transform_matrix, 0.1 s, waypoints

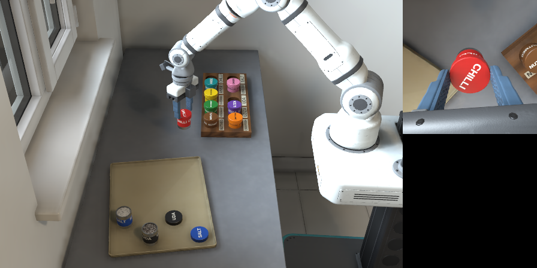R 606 -144 148, 0 0 -100, -57 -82 0, 51. Base. Camera 449 1318 1196, 5 -79 -62, -100 -7 0
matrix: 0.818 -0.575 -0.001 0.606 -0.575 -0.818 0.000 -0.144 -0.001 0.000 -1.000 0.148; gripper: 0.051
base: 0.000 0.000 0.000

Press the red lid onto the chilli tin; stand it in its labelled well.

matrix: 0.803 -0.596 -0.009 0.580 -0.596 -0.803 -0.004 -0.272 -0.005 0.009 -1.000 0.148; gripper: 0.041
